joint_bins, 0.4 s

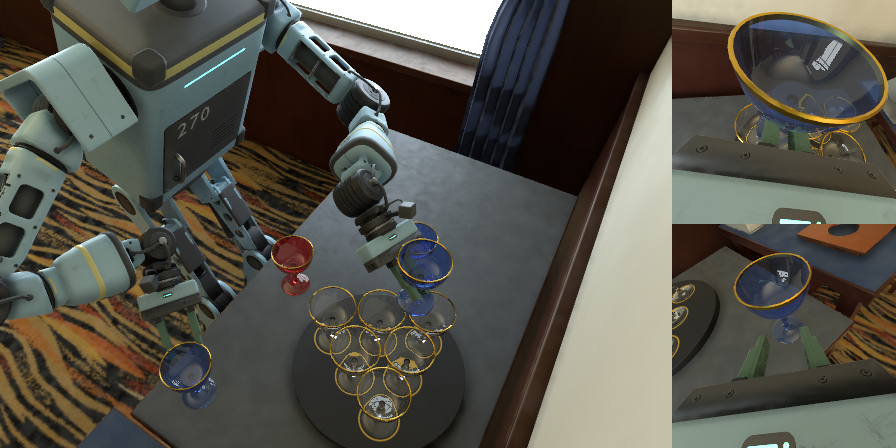R joints 48 69 -91 139 -23 -100 -60, 313 -369 75, 69 -46 -56, -56 -83 0, 44. L joints 84 2 -73 74 12 -57 -121, 665 -97 211, 81 -30 -51, -34 -94 1, 12. Torso joints 449. Base. Camera 798 -585 920, -36 57 -74, 84 54 0

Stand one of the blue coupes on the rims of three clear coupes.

128 128 128 128 128 128 128 101 122 113 123 103 116 141 135 18 128 128 128 128
